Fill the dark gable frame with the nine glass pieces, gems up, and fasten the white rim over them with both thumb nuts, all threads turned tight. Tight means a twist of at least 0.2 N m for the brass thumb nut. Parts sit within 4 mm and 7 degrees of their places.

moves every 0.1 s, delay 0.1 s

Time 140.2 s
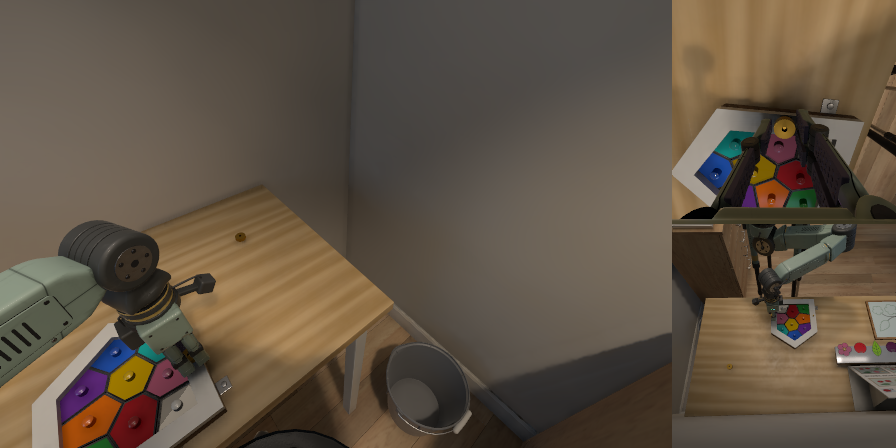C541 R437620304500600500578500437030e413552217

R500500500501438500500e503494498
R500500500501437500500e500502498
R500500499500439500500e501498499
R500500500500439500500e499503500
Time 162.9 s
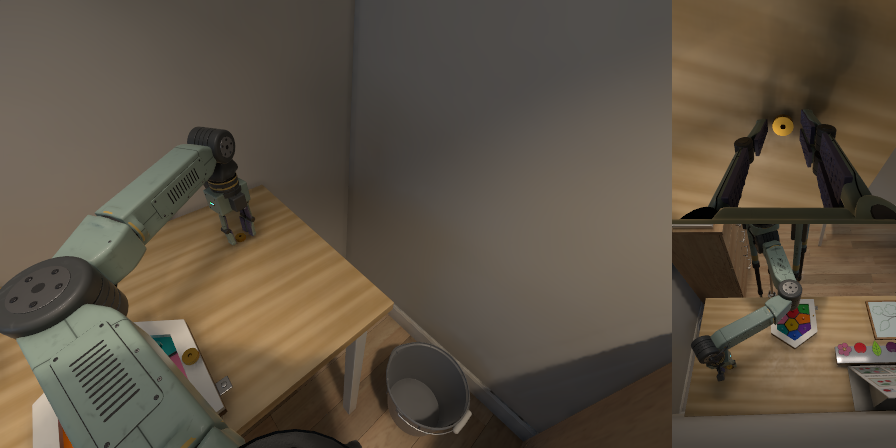C541 R438627385500600499561500579041e420574297

hold
hold
hold
hold
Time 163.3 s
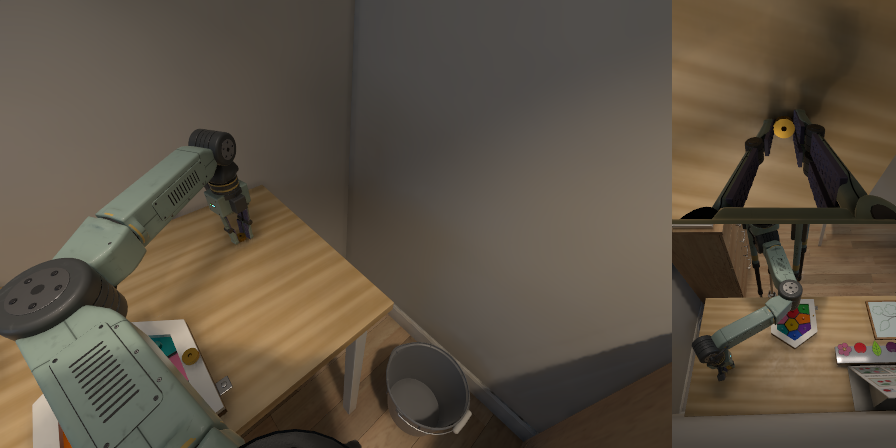C541 R437627385500600500561500579024e420574296

hold
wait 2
R500489499500499500500
R499477497500496500500
R495466487500490500500
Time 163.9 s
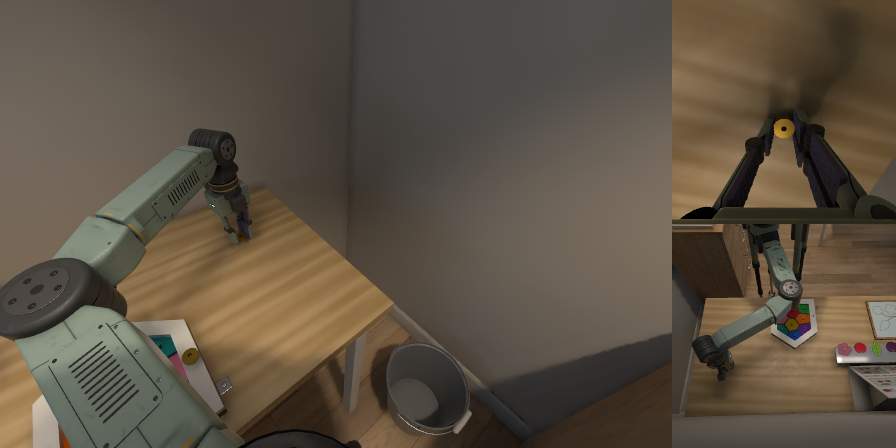C541 R437626384500600500561500579023e420574296

R491464475500484500500
R486472460500478500500
R483483450499474499500
R481493445499472499500e479486445
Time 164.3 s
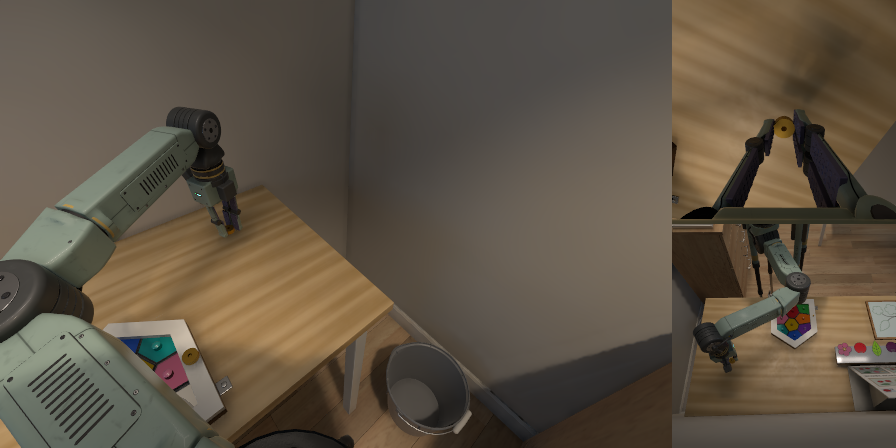C541 R434613375499600501543500590023e415567287

R481498445499470499500e483484443
R480500443499468499500
R481500445499468499500
R482500448499469499500
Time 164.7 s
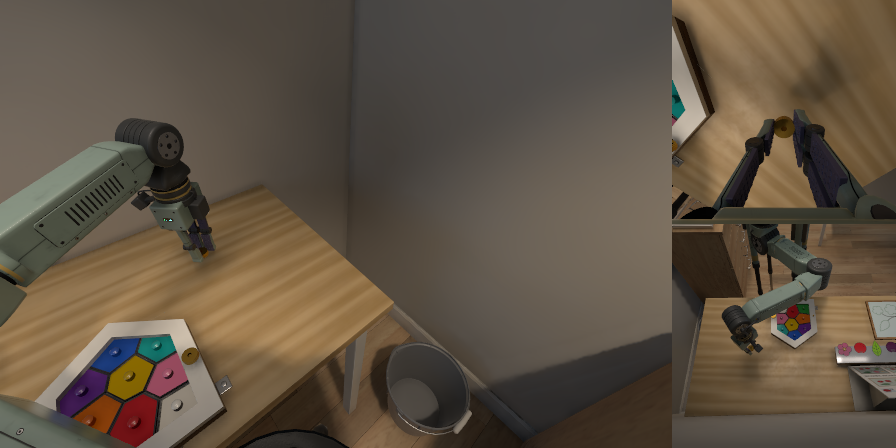C541 R426610352499600501502499600023e408562264

R482500449499468499500
R482500450499469500500
R482501450499468500500
R483500449500468500500
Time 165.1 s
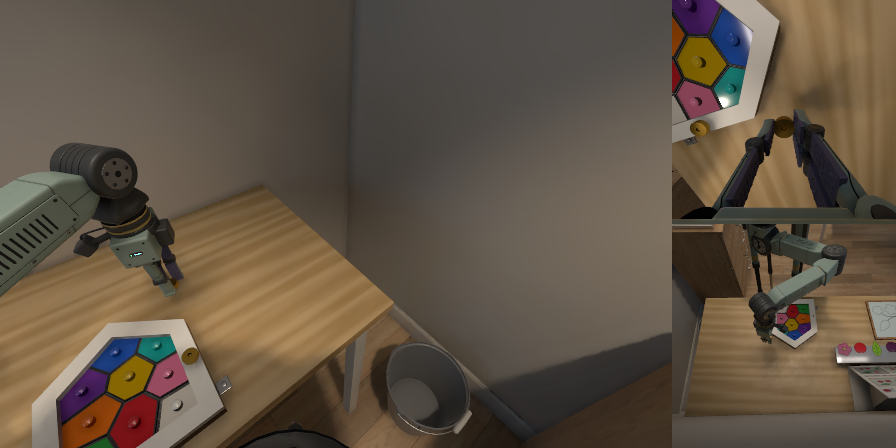C541 R419610331500600500458500591023e406560242

R482500448500468499500
R482500448500469499500e513500447
R481500447499468499500e516501449
R481500446499469500500
